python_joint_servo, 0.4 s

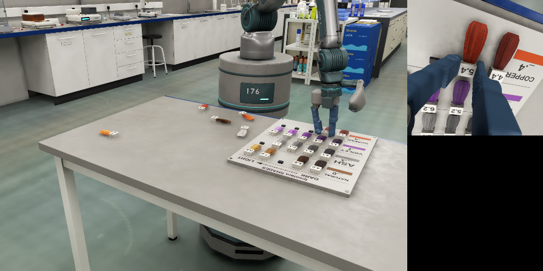R joints -24 48 112 13 15 42, 499 224 24, 5 9 -99, 51 85 11, 25. Torso joints 264. Base. Camera 1616 -144 478, -92 -6 -39, -6 100 0
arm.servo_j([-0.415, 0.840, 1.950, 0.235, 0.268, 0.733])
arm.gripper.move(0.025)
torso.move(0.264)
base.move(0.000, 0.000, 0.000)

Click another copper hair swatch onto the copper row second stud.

arm.servo_j([-0.417, 0.836, 1.951, 0.231, 0.271, 0.739])
arm.gripper.move(0.035)
